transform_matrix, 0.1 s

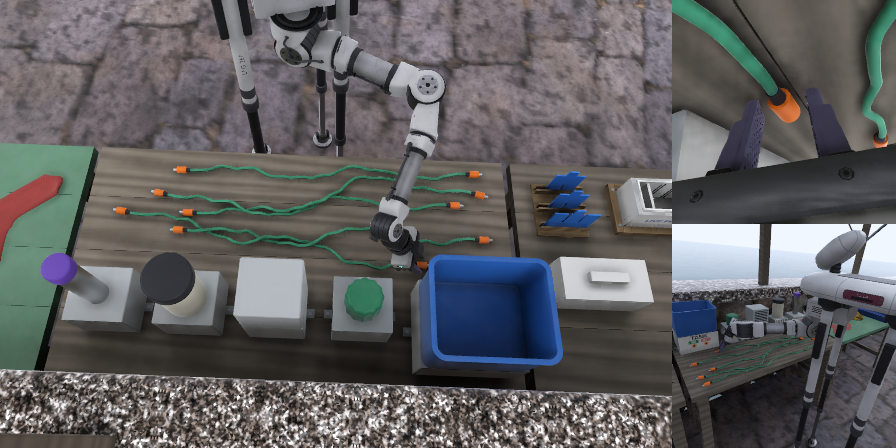R 818 192 822, 24 45 -86, -88 48 1, 37. Base. Camera 1189 -168 2139, -38 12 -92, 26 97 2
matrix: -0.417 -0.878 0.238 0.818 -0.756 0.479 0.446 0.192 -0.505 0.006 -0.863 0.822; gripper: 0.037
base: 0.000 0.000 0.000

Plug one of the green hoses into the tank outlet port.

matrix: -0.416 -0.877 0.238 0.821 -0.756 0.480 0.445 0.197 -0.505 0.005 -0.863 0.812
